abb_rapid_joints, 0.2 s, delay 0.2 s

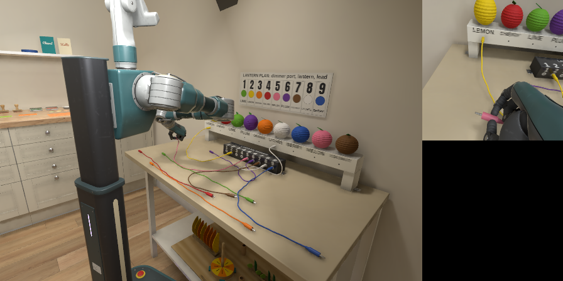R joints 75 11 -100 112 -149 97 -30, 475 123 76, 24 39 -89, 79 -61 -5, 0, tips 17 35 106, 19 56 108, 6 45 63, -10 43 56, -22 41 51. Torso joints 701. Base. Camera -493 -642 442, 84 47 -29, 49 -87 2
MoveAbsJ [75.2,11.2,-100.4,111.5,-148.7,96.9,-29.7], vmax, fine, tool0;
g_MoveTo 0.3;
Set_thumb [17.4,35.2,105.8];
Set_index [18.5,56.3,107.5];
Set_middle [6.5,44.5,63.0];
Set_ring [-10.1,42.8,56.3];
Set_little [-21.8,41.4,51.2];
Set_torso [701.1];
Set_base [0.0,0.0,0.0];

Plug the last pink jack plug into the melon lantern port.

MoveAbsJ [81.2,24.0,-104.1,122.3,-141.8,99.2,-17.4], vmax, fine, tool0;
g_MoveTo 0.0;
Set_thumb [19.4,44.2,101.8];
Set_index [20.5,47.3,102.6];
Set_middle [6.5,44.3,63.7];
Set_ring [-10.6,42.3,55.8];
Set_little [-21.2,41.0,51.2];
